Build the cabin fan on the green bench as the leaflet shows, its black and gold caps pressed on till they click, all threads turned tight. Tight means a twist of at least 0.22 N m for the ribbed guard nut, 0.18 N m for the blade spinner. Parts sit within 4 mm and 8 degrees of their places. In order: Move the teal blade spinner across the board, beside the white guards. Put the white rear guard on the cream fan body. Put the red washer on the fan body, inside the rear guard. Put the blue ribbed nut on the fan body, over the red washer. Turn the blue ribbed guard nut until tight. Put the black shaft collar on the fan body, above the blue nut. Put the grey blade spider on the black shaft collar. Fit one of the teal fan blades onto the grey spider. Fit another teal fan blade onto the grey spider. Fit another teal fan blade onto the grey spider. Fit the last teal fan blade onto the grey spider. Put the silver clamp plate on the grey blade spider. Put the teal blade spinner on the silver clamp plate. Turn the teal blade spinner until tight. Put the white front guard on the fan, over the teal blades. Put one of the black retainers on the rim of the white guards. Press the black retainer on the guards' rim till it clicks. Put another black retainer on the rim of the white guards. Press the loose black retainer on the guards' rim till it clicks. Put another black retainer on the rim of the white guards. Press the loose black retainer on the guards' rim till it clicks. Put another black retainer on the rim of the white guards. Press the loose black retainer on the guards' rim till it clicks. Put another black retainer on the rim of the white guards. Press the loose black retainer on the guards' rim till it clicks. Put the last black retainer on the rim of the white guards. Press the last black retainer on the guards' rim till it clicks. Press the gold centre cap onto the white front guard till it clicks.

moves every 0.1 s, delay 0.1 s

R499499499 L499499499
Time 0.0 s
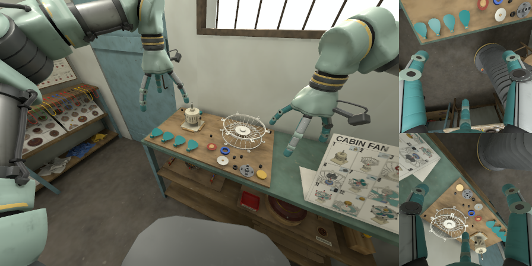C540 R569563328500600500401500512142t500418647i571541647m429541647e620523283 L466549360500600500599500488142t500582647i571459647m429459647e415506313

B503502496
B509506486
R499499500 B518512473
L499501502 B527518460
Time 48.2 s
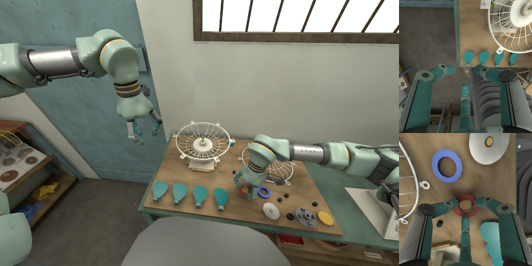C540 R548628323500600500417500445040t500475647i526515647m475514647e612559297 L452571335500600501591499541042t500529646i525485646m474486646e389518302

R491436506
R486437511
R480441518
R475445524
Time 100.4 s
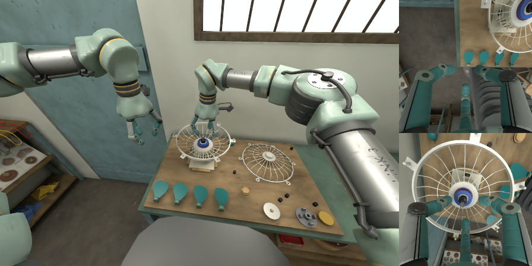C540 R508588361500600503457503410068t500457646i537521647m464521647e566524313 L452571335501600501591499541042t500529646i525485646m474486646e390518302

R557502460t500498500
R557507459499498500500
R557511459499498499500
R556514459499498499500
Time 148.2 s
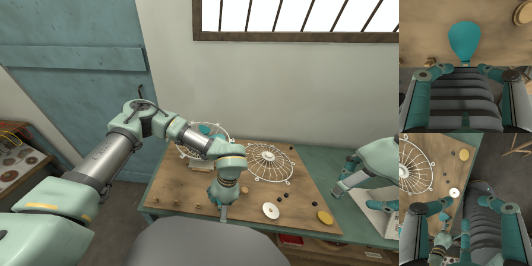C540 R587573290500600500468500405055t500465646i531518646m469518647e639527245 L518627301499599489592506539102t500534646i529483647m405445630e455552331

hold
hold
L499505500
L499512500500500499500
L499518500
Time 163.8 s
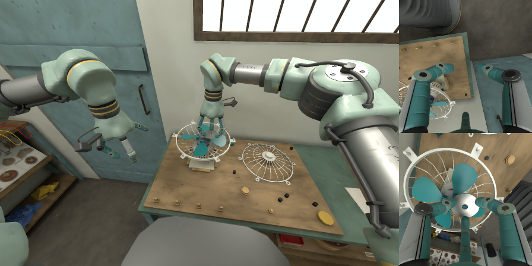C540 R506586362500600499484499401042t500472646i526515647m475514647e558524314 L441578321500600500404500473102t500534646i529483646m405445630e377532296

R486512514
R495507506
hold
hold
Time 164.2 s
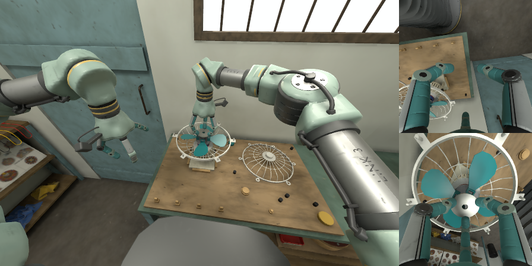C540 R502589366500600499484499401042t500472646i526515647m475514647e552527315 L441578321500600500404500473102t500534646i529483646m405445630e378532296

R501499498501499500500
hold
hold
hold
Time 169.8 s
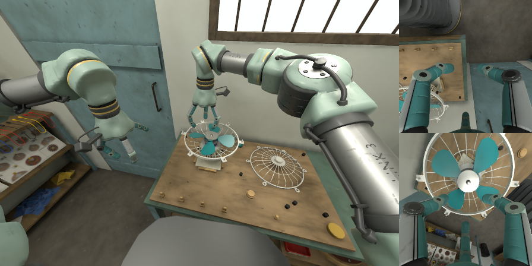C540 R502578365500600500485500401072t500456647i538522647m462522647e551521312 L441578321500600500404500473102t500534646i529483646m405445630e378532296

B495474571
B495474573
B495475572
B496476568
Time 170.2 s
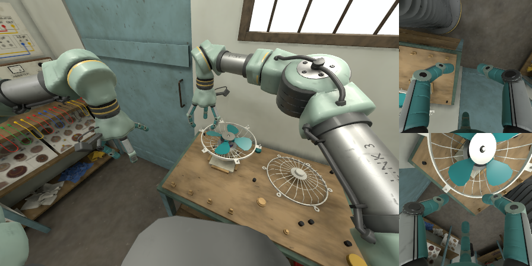C540 R502578365500600500485500401072t500456647i538522647m462522647e551521312 L441578321500600500404500473102t500534646i529483646m405445630e378532300

B496479560
B497483550
B497487537
B498492523
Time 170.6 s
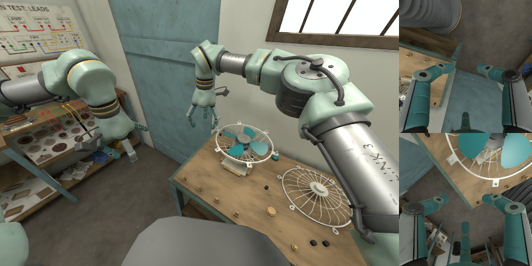C540 R502578366500600500485500401072t500456647i538522647m462522647e549521313 L441578322500600500404500473102t500534646i529483646m405445630e377532296

hold
hold
hold
hold
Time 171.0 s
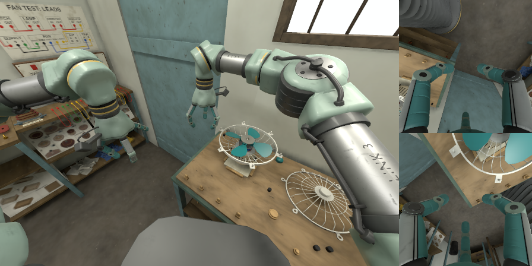C540 R502578366500600500485500401072t500456647i538522647m462522647e549521313 L441578322500600500404500473102t500534646i529483646m405445630e377532296

R502498498500500501500
hold
hold
R501499498
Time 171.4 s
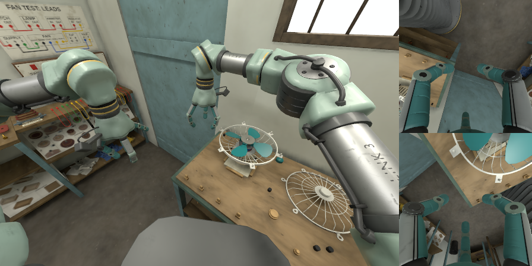C540 R502578366499600500485500401072t500456647i538522647m462522647e550521313 L441578321500600500404500473102t500534646i529483646m405445630e377532296

hold
hold
hold
R504498498500499500500t500501500i499499500m501500500
R516494498500494500500t500503500i497498500m503498500
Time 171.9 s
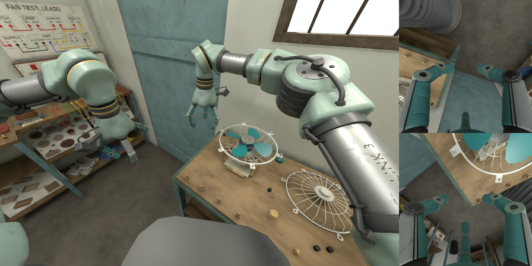C540 R502578365500600500485500401072t500456647i538522647m462522647e550521313 L441578321500600500404500473102t500534646i529483646m405445630e378532296

R530489497500487500500t500506499i492495499m508495499
R548487497500478500500t500502500i497498500m503498500
R559487496500471500500t500499500i501501500m499500500
R566489497500466500500m497502500
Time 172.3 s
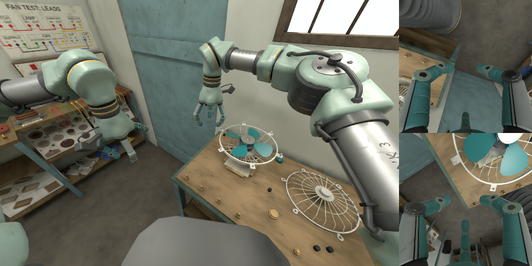C540 R513575365500600500502500400062t500460646i533519646m467519646e562517311 L441578321500600500404500473102t500534646i529483646m405445630e378532296

R568490496500463500500
R568493496500460500500m499501500
R568494496500458500500
R568497497500457500500
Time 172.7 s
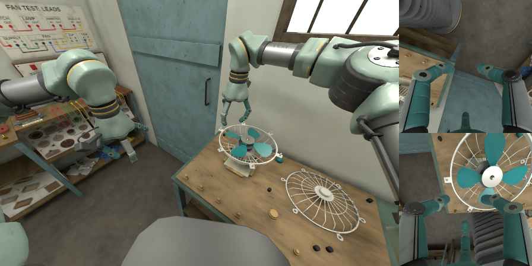C540 R535572365500600500545500411068t500458646i536521646m464521646e579515307 L441578321500600500404500473102t500534646i529483646m405445630e377532296

R569498497500456500500
R569501497500456500500
R569504496500456500500
R568508496500457499500
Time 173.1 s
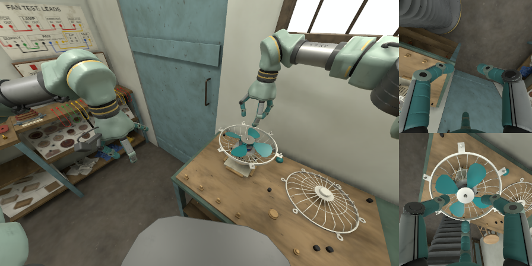C540 R558572365499600500583501444068t500458646i536521646m464521646e592515301 L441578321500600500404500473102t500534646i529483646m405445630e377532296

R567512496500458499500
R565517497500460500500
R563524497500462500500
R559532497500466500500
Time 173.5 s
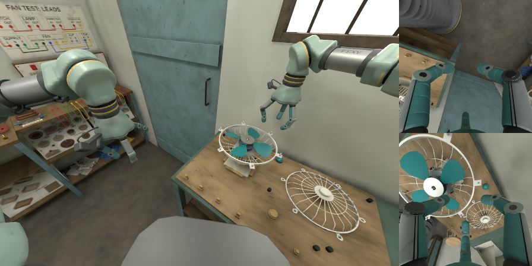C540 R581577365500600500599500490068t500458646i536521646m464521646e603519297 L441578321500600500404500473102t500534646i529483646m405445630e377532296

R553539497500471500500
R545547497500480500500
R537553497
R527559498
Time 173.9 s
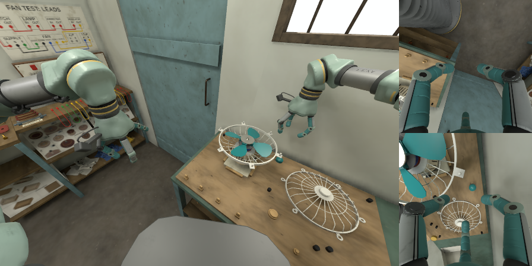C540 R598591365499600499598501521068t500458646i536521646m464521646e610528295 L441578321500600500404500473102t500534646i529483646m405445630e377532296

R520563498
R512565498
R507564498
R503558498
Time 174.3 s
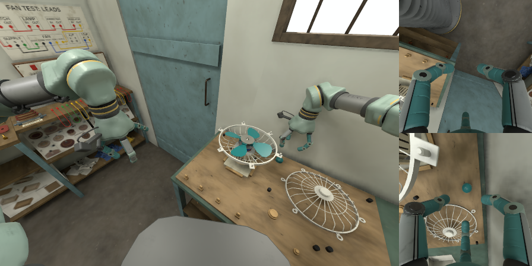C540 R605613365499600499597501522068t500458646i536521646m464521646e613541296 L441578321500600500404500473102t500534646i529483646m405445630e377532296

R501549499
R500531499
R499515498
hold
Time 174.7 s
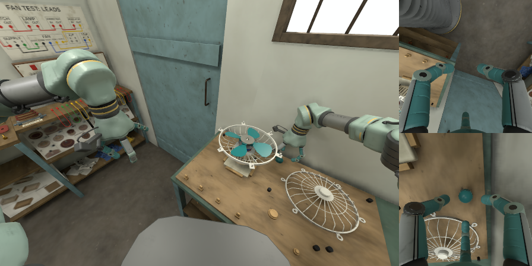C540 R605629365500600499597501522068t500458646i536521646m464521646e612549297 L441578321500600500404500473102t500534646i529483646m405445630e377532296

R500499498
hold
hold
hold
hold
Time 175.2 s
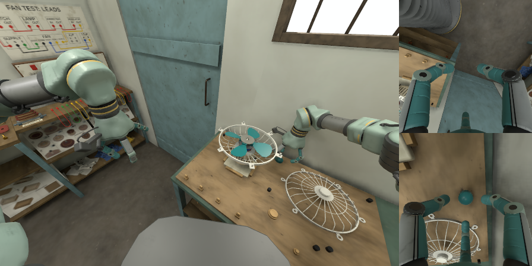C540 R606629365500600500597501522068t500458646i536521646m464521646e612549297 L441578321500600500404500473102t500534646i529483646m405445630e377532296

R499498500
R498498500
hold
hold
hold
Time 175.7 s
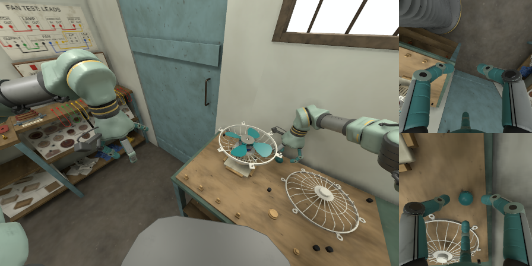C540 R605629365500600499597501522068t500458646i536521646m464521646e612549297 L441578321500600500404500473102t500534646i529483646m405445630e377532296

R499509500501499499500t500504500i497498500m503498500
R497519502t500512500i490494500m510494500
R497524502m510494500
R498522501t500512500i490494500m510494500
R499513500t500512500i490494500m510494500
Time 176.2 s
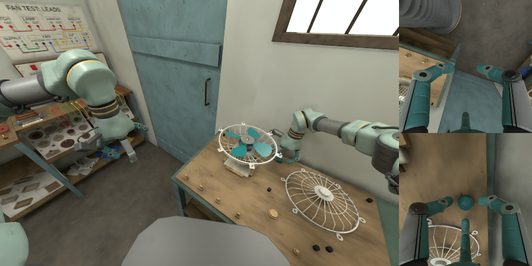C540 R605634366500600500597500523051t500467646i529517647m471517647e611552299 L441578321500600500404500473102t500534646i529483646m405445630e377532296

Rt500506500i495497500m505497500
Rt500506498i491495497m509495497
Rt500516493i479488489m521488489
Rt500522490i473484484m528484484
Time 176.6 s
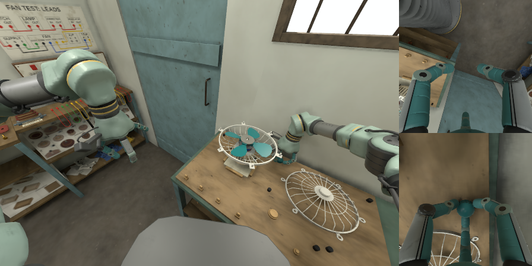C540 R604638366500600500597500523030t500478646i520512646m480512646e610555299 L441578321500600500404500473102t500534646i529483646m405445630e377532296

Ri475486485m526485485
Rt500520490i475486485m526485484
R500499498
Rt500521489i474485484m526485483
R500496498m527484483
R500483498i473484483m527484482
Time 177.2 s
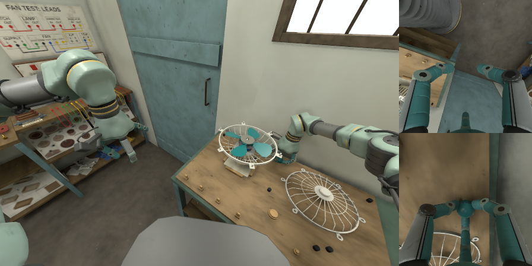C540 R604638366500600500597500523027t500479645i518511645m481511645e610555299 L441578321500600500404500473102t500534646i529483646m405445630e377532296

R500466499t500522488i473484482m528484481
R499448499i472484482m528483481
R497438498
R495433498500497500500
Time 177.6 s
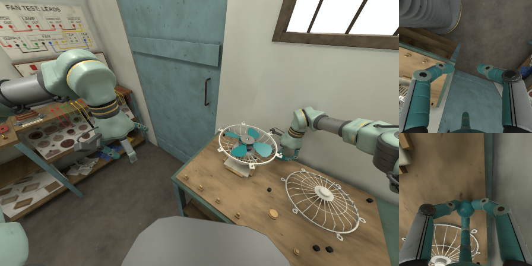C540 R604626366500600501597499523026t500479645i518511645m481511645e612546297 L441578321500600500404500473102t500534646i529483646m405445630e377532296

R493432497499494500500
R488433497499488500500
R481435497500484500500
R471440496500480500500
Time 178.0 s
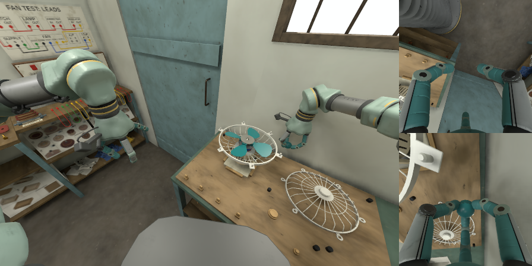C540 R601604366500600500595499532026t500479645i518511645m481511645e611532296 L441578321500600500404500473102t500534646i529483646m405445630e377532296

R461446495500477500500
R451458493499476500500
R443470492499475500500
R437483492499475500500
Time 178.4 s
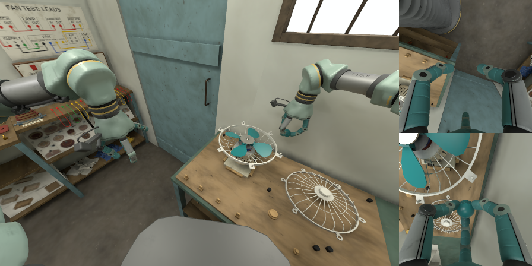C540 R588587364500600501583499556026t500479645i518511645m481511645e606522296 L441578321500600500404500473102t500534646i529483646m405445630e377532296

R435493492500475500500
R435502492500477500500
R437509492500479501500
R445515493500483501500
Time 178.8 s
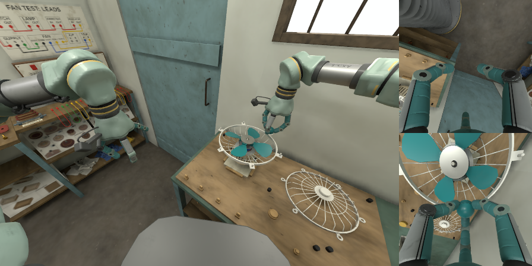C540 R569584362501600500566499575026t500479645i518511645m481510645e601520299 L441578321500600500404500473102t500534646i529483646m405445630e377532296

R456517494500486501500
R473512495
R488506497
hold
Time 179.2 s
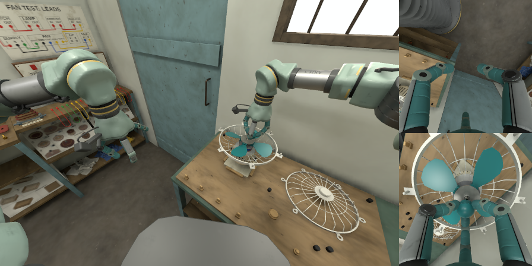C540 R552590360500600500551500586026t500479645i518511645m481510645e594522303 L441578321500600500404500473102t500534646i529483646m405445630e377532296

hold
hold
hold
hold
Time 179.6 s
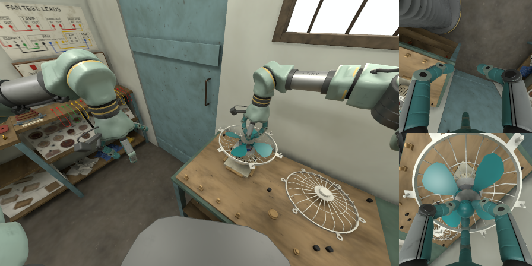C540 R552590360500600500551500586026t500479645i518511645m481510645e594522303 L441578321500600500404500473102t500534646i529483646m405445630e377532296

hold
Rt500523488i473483483m529484481
R502499498
hold
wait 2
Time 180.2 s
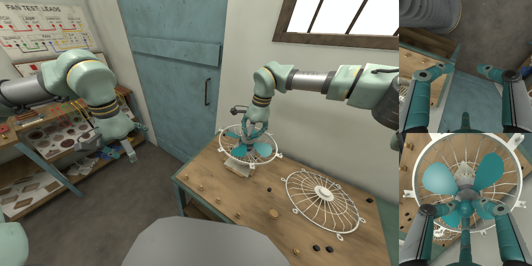C540 R552590360500600500551500586026t500479645i519510645m482511645e594522303 L441578321500600500404500473102t500534646i529483646m405445630e377532296

R500499499
R499499501
R497499502i472484481m528482481
R497501502
R498503500
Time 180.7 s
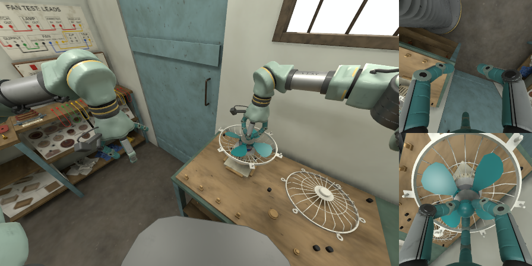C540 R551590361500600500551500586026t500479645i519510645m482511645e593523304 L441578321500600500404500473102t500534646i529483646m405445630e377532296

R500504499
R501505498
R501505498
R501505499
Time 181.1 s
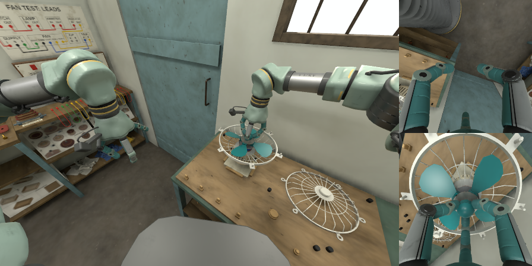C540 R551592361500600500551500586026t500479645i519510645m482511645e593524304 L441578321500600500404500473102t500534646i529483646m405445630e377532296

hold
hold
hold
R500500498500524500500
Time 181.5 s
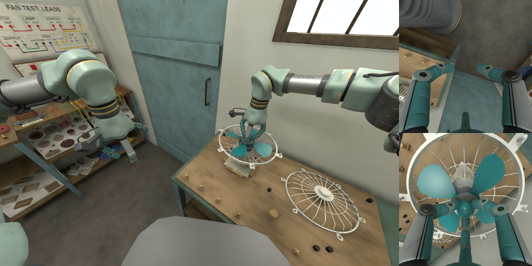C540 R551593361500600500551500586026t500479645i519510645m481511645e593524305 L441578321500600500404500473102t500534646i529483646m405445630e377532296

R500500498500548500500
R500500499500567500500
R500500499500573500500
R500499499501574500500
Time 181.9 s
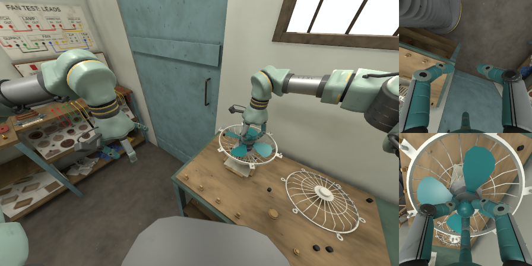C540 R551593361500600500583500556026t500479645i519510645m482511645e593525305 L441578321500600500404500473102t500534646i529483646m405445630e377532296

R500500499501575500500
R499500499500575500500
R499500499500575500500
R500499499500575500500
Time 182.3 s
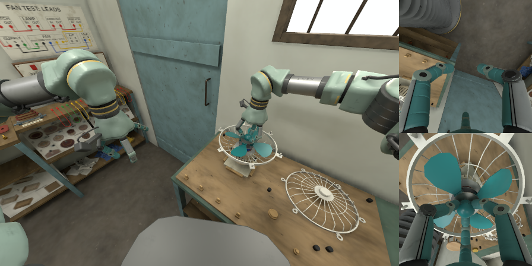C540 R551594361500600500593500462026t500480645i519510645m482511645e594527305 L441578321500600500404500473102t500534646i529483646m405445630e377532296

R500499499500575500500
R500500499500575500500i471485482m527481481
R500500500500574500500
R500500500500574500500
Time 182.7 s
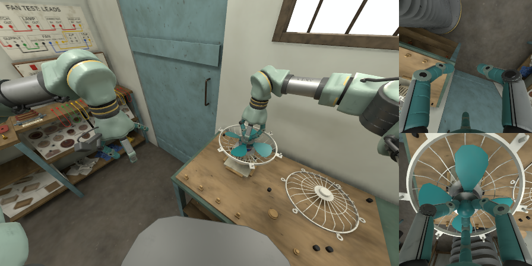C540 R551594361500600500530500405026t500480645i519511645m482511645e594528306 L441578321500600500404500473102t500534646i529483646m405445630e377532296

R500500500500575500500
R500500500500575500500
R500500500500575500500
R500500499500575500500
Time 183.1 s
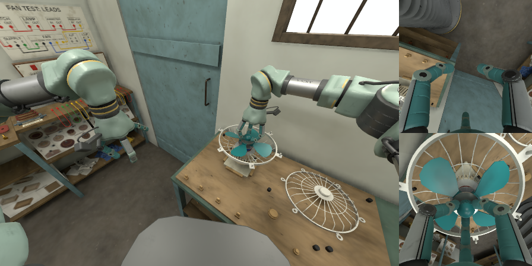C540 R551594361500600499455499410026t500480645i519511645m482511645e594530306 L441578322500600500404500473102t500534646i529483646m405445630e377532296

R500500499500575500500
R500500499500575500500
R500500499500575500500
R500500499501575500500
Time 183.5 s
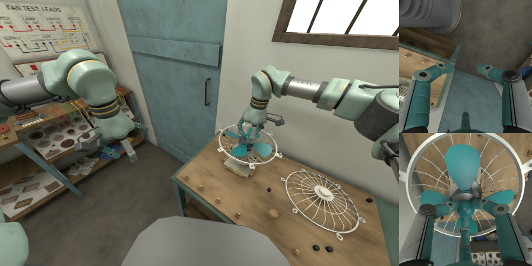C540 R551594361499600499401499488026t500479645i519511645m482511645e596533306 L441578322500600500404500473102t500534646i529483646m405445630e377532296

R500500499501575500500
R500500499500574500500
R500500499500570500500
R501500499500550500500
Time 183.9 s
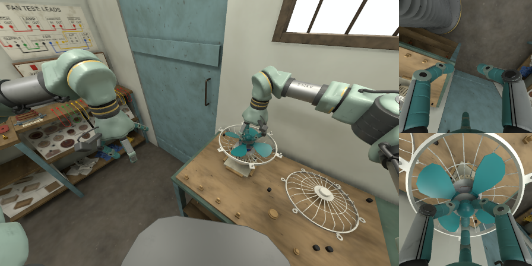C540 R551594361500600500427500569026t500479645i518511645m481510645e596536307 L441578322500600500404500473102t500534646i529483646m405445630e377532296

R501500499500527500500
R501499499500510500500
hold
hold
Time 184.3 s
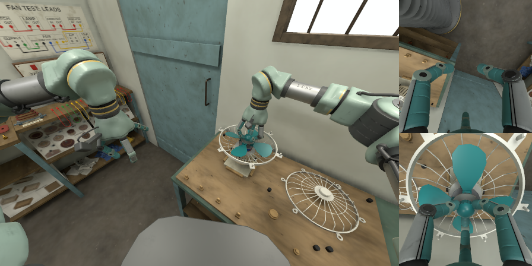C540 R551594361500600500454500589026t500479645i518511645m481510645e597537307 L441578322500600500404500473102t500534646i529483646m405445630e377532296

hold
Rt500512494i485491492m515491492
R501499499501495500500t500499500i499500500m501500500
R501498499501475500500t500499500i501501500m499501500
R501497499500452500500t500498500i502501500m498501500
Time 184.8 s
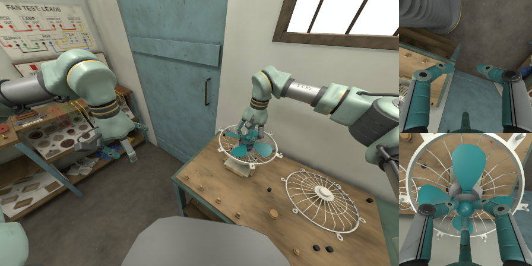C540 R551594361500600500447500585030t500477646i519512646m480511646e597537306 L441578321500600500404500473102t500534646i529483646m405445630e377532296

R501497499500435500500t500497500i503502500m497502500
R500498499500427500500
R500498498500425500500
R500498498500424500500t500498500i502501500m499501500
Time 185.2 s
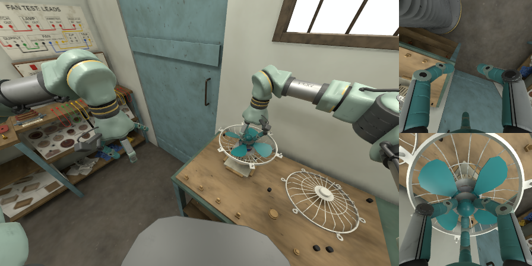C540 R551593361500600500402500521036t500474646i522513646m477512646e596533306 L441578321500600500404500473102t500534646i529483646m405445630e377532296

R501498498500425500500t500498500i502501500m499502500
R501498499500425500500t500498501i502501501
R501499499500425500500t500498501m499501501
R500499499500424500500
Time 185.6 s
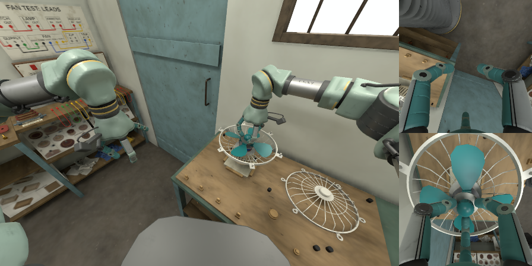C540 R551593361500600500422500438040t500472647i524515647m476514646e595531306 L441578321500600500404500473102t500534646i529483646m405445630e377532296

R500499499500424500500i501500500
R500499498500424500500
R501499498500425500500
R501498498500425500500
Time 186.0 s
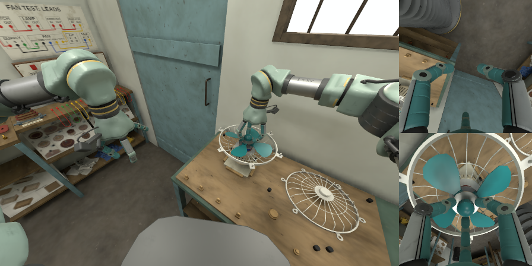C540 R551593361500600499499499400042t500471647i525515647m475514647e594528305 L441578321500600500404500473102t500534646i529483646m405445630e377532296

R501498499500425500500
R501499499500424500500
R501499499500424500500
R501499499500424500500
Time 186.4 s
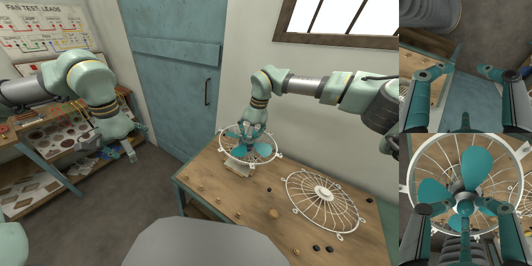C540 R551593361501600500569499428042t500471647i525515647m475514647e594527305 L441578321500600500404500473102t500534646i529483646m405445630e377532296

R501499498499425500500
R500499498499425500500
R500499499500424500500
R500499499500424501500
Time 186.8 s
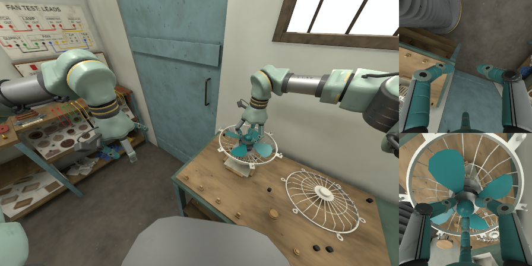C540 R551593361501600500598499520042t500471647i525515647m475514647e593525305 L441578321500600500404500473102t500534646i529483646m405445630e377532296

R501499498500424500500
R501498498500425500500
R501498498500425500500
R501499498500429500500
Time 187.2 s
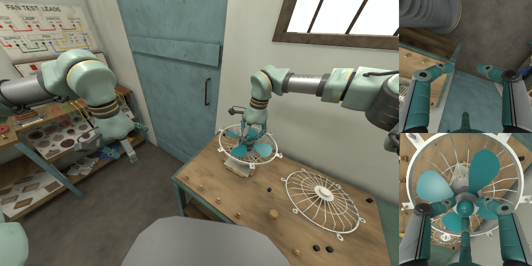C540 R551593361501600501556499583042t500471647i525515647m475514647e593524305 L441578321500600500404500473102t500534646i529483646m405445630e377532296

R501502499500449500500
R501504499500472500500
R501505499
R500505499
